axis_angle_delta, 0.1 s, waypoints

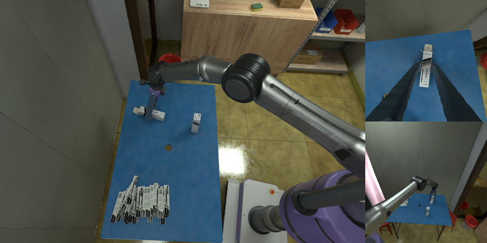R 415 933 32, 1 20 -98, 100 -8 0, 42. Camera -198 653 1167, 46 5 -88, 21 -98 5

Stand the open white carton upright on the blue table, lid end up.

position: 0.0 0.0 0.0; rotation: -0.78 -0.63 0.00 0.2; gripper: 4.1
